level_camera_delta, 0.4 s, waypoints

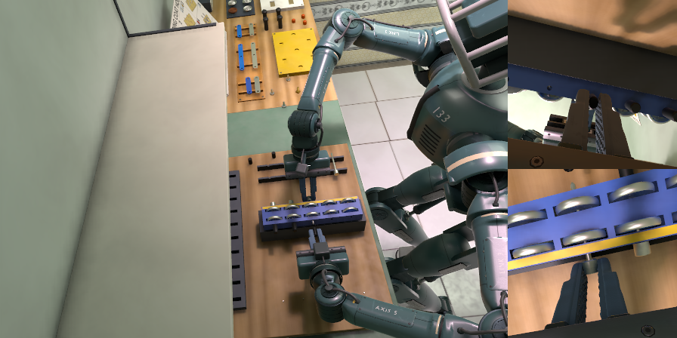R 47 883 625, 2 94 -34, -100 0 -6, 13. L 55 884 507, -6 34 94, -100 0 -6, 9. Base. Camera 969, -8 77 63, 99 11 0

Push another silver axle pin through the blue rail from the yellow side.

R501500494499499500487 L500499500499500500499
